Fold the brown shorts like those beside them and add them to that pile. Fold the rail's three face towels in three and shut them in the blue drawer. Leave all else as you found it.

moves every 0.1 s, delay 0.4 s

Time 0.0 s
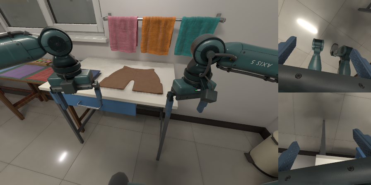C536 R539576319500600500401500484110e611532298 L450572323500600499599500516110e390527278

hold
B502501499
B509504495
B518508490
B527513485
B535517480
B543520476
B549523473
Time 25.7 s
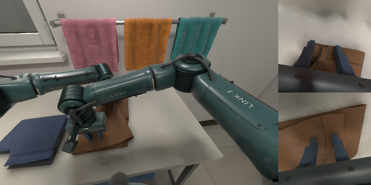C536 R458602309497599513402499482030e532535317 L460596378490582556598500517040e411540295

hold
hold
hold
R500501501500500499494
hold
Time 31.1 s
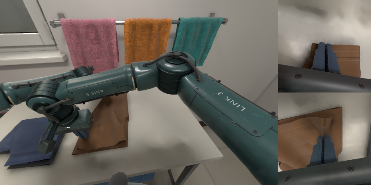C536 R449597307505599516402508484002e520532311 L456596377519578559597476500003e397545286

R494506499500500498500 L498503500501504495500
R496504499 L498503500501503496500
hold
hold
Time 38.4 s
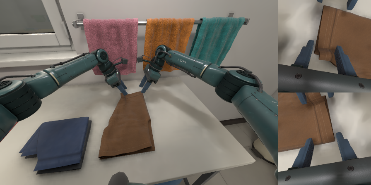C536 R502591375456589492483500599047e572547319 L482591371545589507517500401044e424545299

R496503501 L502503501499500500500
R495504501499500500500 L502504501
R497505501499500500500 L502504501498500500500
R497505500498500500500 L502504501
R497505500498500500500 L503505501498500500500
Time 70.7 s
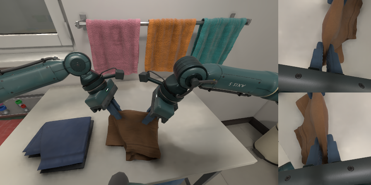C536 R504579313456589507516501599011e603543305 L483579317544589492483499401009e394542284

R487475485500496500500 L488476482500496500500
R481479484500496500500 L481479481500496500500
R473482483500496500500 L473483479500496500500
R467484482500495501500 L467485478500495500500
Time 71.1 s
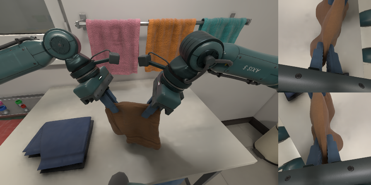C536 R503565308455589506514500599011e601536307 L483564312545589494486501401009e393536283

R464488482500495501500 L464490478499495500500
R463492482500495501500 L462493479499496500500
R463496484500496500500 L462497480499497500500
R463499484500496500500 L463499481500497500500e479504459
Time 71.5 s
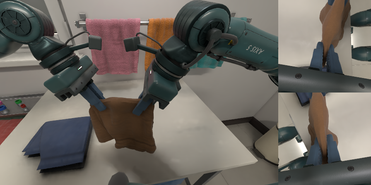C536 R496555301455589504508500600011e592528311 L475555304545589497492501400009e385531274

R462500484500497500500 L463501481500497501500
R461500485500497501500 L462501481500497501500
R462499486500497501500 L462501482499497500500
R463499487500497501500 L462500484499497500500
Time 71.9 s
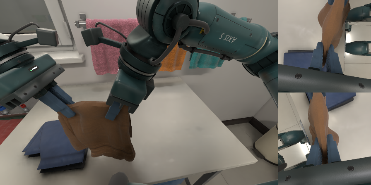C536 R479552293455589501501500600011e570521317 L458551294546589500499501400009e373533255

R464499489500497500500 L464501487500497501500
R466501491500497500500 L466502490500497501500
R472508494 L472509494
R477516496 L478516496
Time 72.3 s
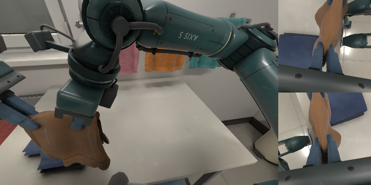C536 R463552286455589499496500600011e553518317 L442552286546589502504500400009e367537236

R484518498 L484518498
R490514499 L490515499
R496508500 L495509499
hold
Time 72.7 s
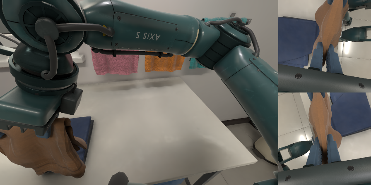C536 R451553283455589497493499600011e543518316 L430553283546589504507501400009e366539226

R500500500 L500500500
hold
hold
hold
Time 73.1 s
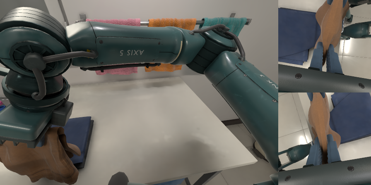C536 R446559282455589497493499600011e538520315 L425559282546589504507501400009e366540219

hold
hold
hold
hold
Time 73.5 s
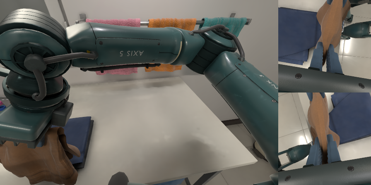C536 R446560282455589497493499600011e538520315 L425559282545589504507501400009e366540219

hold
hold
hold
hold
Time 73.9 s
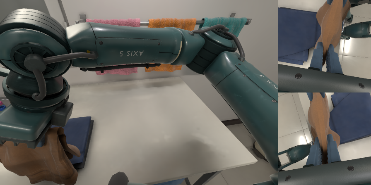C536 R446560282455589497493499600011e538520315 L425559282545589504507501400009e366540219

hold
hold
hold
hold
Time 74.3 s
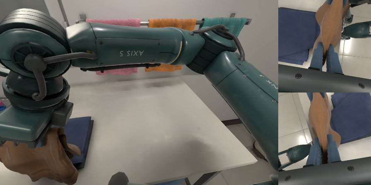C536 R446560282455589497493499600011e538520315 L425559282545589504507501400009e366540219

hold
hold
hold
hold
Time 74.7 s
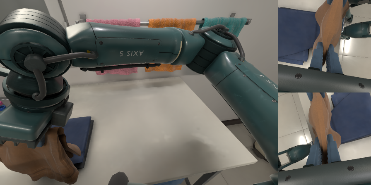C536 R446560282455589497493499600011e538520315 L425559282545589504507501400009e366540219

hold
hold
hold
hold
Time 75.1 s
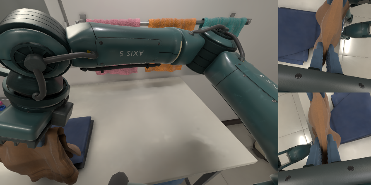C536 R446560282455589497493499600011e538520315 L425559282545589504507501400009e366540219

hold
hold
R499502504499500500500 L499502505499500500500
R498505510498500500500 L498505511
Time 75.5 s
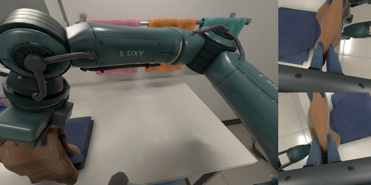C536 R446560282455589497493499600011e538520315 L425559282545589504507501400009e366540219

R498508517497500500500 L498508517498500500500
R497510520497500500500 L497510520497500500500
R497511520497500500500 L496511521497500500500
R497512520497500501500 L496512520497500500500
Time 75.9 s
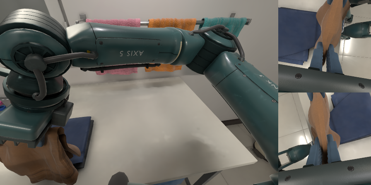C536 R445560283455589497493500600011e538521316 L424560283545589503507500400009e366540220

R497513520497500500500 L497512519496500500500
R497514520496501500500 L497513519495500500500
R497515518495500500500 L497515519495500500500
R497515517495500500500e502510502 L498515518495500499500e503500518
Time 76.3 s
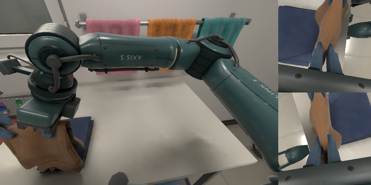C536 R444564290455589493493504600011e540526317 L423564290546589500506496400009e366541227

R497516517494500500500e501514502 L498516517495500499500
R497516517494500500500 L497516516495500500500
R498517516494500500500 L497517517495500500500
R498517516495500500500 L497517517494500500500
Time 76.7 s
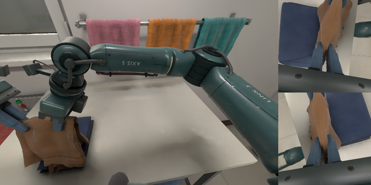C536 R443570298455589488494510599011e541532319 L422569298546589494506490401009e367542236

R498517515495500500500 L498517515494500500500
R497518515494500500500 L498518515495500500500
R497518515494500500500 L498519515495500500500
R498518514494500500500 L498518514494500500500
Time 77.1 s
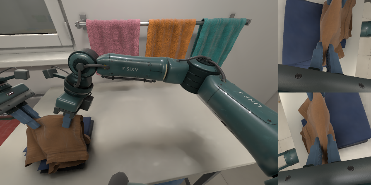C536 R441578306455587480494519598011e541540319 L421578306547587486506481402009e369544246

R499518512494500500500 L498517512494500500500
R498515509495500500500 L498515509495499500500
R498512506497500499500 L498512506497499500500
R499508504497500499500 L499508504498500500500
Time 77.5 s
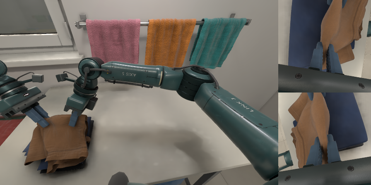C536 R440586313456585473494527596011e539547319 L420585313547586478505473404009e372547254

R500504503 L500504502
R500501501
L500500500
hold
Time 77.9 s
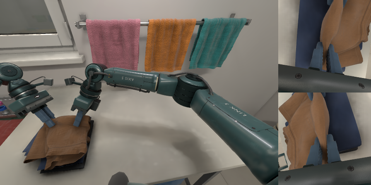C536 R440591316456584468494533594011e537550318 L419591316547584473506467406009e374549258

hold
R500500501500501500500 L500500502499501500500
R500500502500503500500 L500500504499503500500
R500500503500503500500 L500500505500503500500
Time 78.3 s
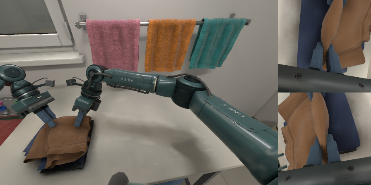C536 R439592317457584466494535594011e537551318 L419592317547584473506466406009e374549258

R500500503500503500500 L499500504500503500500
R499500502500503500500 L499500504500503500500
R499500502500503500500 L499500504500503500500
hold
L500500501
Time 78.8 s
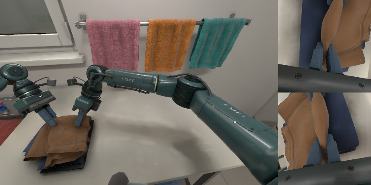C536 R439592318455584468497535594011e537551318 L419592318546584471503465406009e375549261

hold
hold
R501499505500501500518 L500499506500500500520
R501498512501501500534 L500498512501500500536
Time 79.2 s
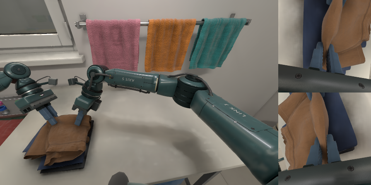C536 R439592318454584469500534594011e538551318 L418592319545584469500465406009e376549263

R501496519502500500500 L500497519502501499500
R500494522504500500519 L500494522504500499523e509495515
R500490519506500500500 L501490519507500500500e504492507
R501485514509500500500 L501485514509500500500
R500479509510500500500 L500480509510500500500
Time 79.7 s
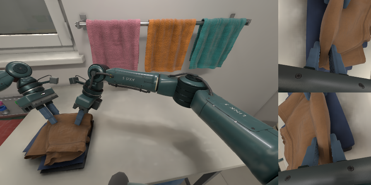C536 R439592321454584470501534594027e538550318 L418591322545584469500466406023e377549265

R500475506510500500500 L500475507510500500500
R501478504508500501500 L500478504509499499500
R502483505507499502500 L501483503507498498500
R503487506504499504500 L500487503504498496500
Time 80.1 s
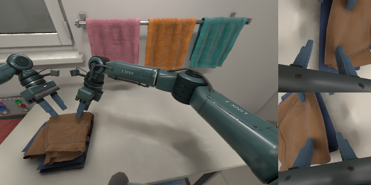C536 R439587328454586477501526597046e536546318 L419587330546586476499474403046e380546268

R505487505503498505500 L501488503503497495500
R508488505502498505500 L501488503502497495500
R510489505502497505500 L500489502502497495500
R513489506501497505500 L500489502503497495500
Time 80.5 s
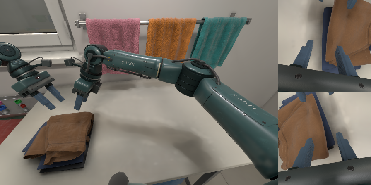C536 R440577331452587489499513599046e539539319 L419577332547587489500487401046e377543265

R515490506501498505500 L500491501503497496500
R518490507502498505500 L500491502502497495500
R519491507502497505500 L500491502502497495500
R521492508502497505500 L499492502502497495500
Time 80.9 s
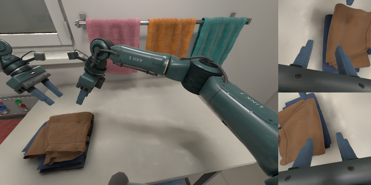C536 R443572333446584489495510599046e546539320 L419572333554584494504491400046e376543263

R524493508502498505500 L499493501503497495500
R527493509502498505500 L500494501503497495500
R528494508502498505500 L500494501502497496500
R530495509502497505500 L499495501502497496500
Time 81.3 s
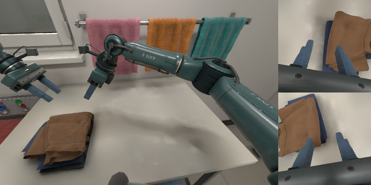C536 R450569336441580489492507599046e553540321 L419569334559581499507494400046e375543262

R531496509501497505500 L498496501503497495500
R530497509501498504500e528503494 L498497501503497495500
R527498507501498503500e526503493 L499498501502498496500
R521499505501498503500 L499499500501498497500
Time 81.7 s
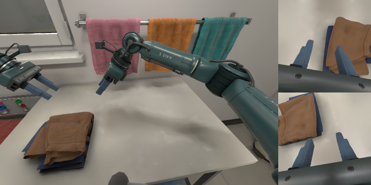C536 R461566340436576490488503599046e565543321 L419566334564576505511497401046e374544259

R515500504501499502500
R507500502
hold
R500500500
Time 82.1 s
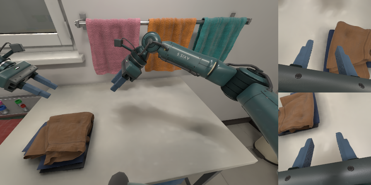C536 R474564344431572489484500599046e578546318 L418564335569571511515500401046e373545256

hold
R501500501 L501500501
R504500506500503502500 L503500506501497498500
R507501512501506504503 L506500512503494496503
R512501517501509507500 L510500518504491494500e500503500
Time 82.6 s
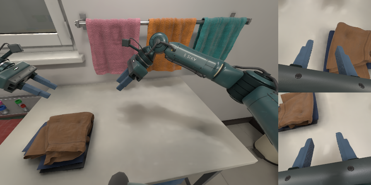C536 R477564344430571489484499599046e580547317 L418564335570571511516500401046e372545256

R515502522501511508500 L513501522504489493500e500501500
R517502525502512509500 L515501525504488492500e501504501
R517502525502512509500 L514501526505488492500
R517501524502512509500 L514501526505488491500
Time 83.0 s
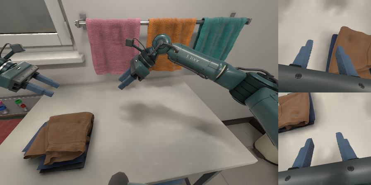C536 R479564348427568493489498599049e582547317 L419564338572568517522502402049e373546256

R518502525502512509503 L513501525505487492503
R517502524502512509500 L513500524505487492500
R518501525502513509500 L513500524505488492504
R518501524502512509500 L513501525505488492500
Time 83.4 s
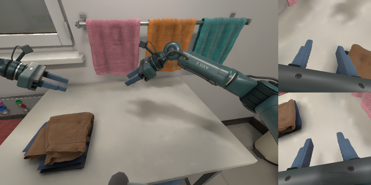C536 R486565358419558508507496600049e590552313 L425565349574558534539504408049e373548257

R518502524501512509500 L513500525505488492500
R518502525501512509500 L513500524505488492500
R518501525502512509503 L512501524505488492500e504504506
R517501522502511508500 L511501522504489492500
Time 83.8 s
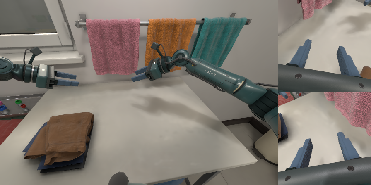C536 R493566368415546524525495597052e596556309 L431565359573546551555504417054e374552258

R514501518501510507500 L509499519503490493503
R511500514501508505500 L507500514503493495500
R508501511501505504500 L505501510502495497500
R504501506 L502500505
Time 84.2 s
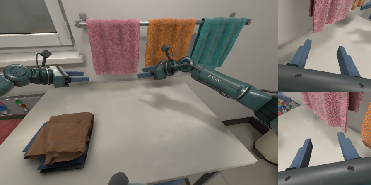C536 R501567380415533541543498590055e601561304 L436565370567532567570502429054e376555262

R501500502500501501500
hold
hold
hold
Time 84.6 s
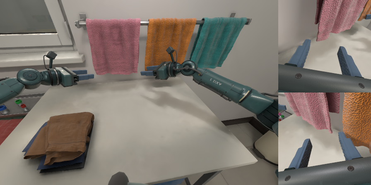C536 R505567384417528548550500586055e602562303 L439566375563527573576500435057e378556264

hold
R495502502 L503502504
R491503505 L506504508500499500500
R486505509 L510506512
R483506511500500500497 L512505515
R481507512 L513505516
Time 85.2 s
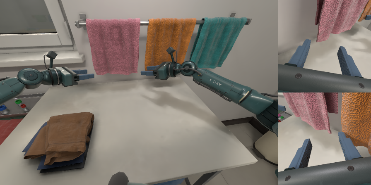C536 R505567384417528549551500586055e601562304 L439565375563527573576500435057e378556264

R482507512 L512506516
R484506511 L511506514
R486506510 L511505513
R489504507 L508503509
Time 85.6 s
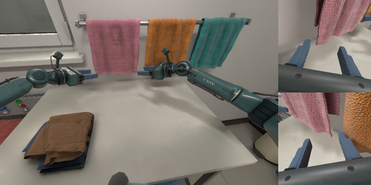C536 R499569387417528548551500586055e597563307 L442567380562527573576500435057e381556269

R492502505 L505502506
R496501503 L502501503
hold
hold
